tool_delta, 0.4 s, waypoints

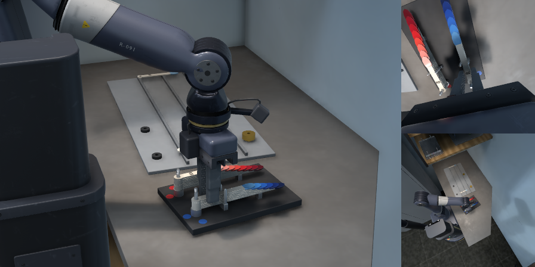R 7 568 959, 0 100 0, 44 0 -90, 17. Base. Camera 1402, 0 43 90, 100 1 0

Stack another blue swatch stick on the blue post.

R500500491500500500509 B500500500
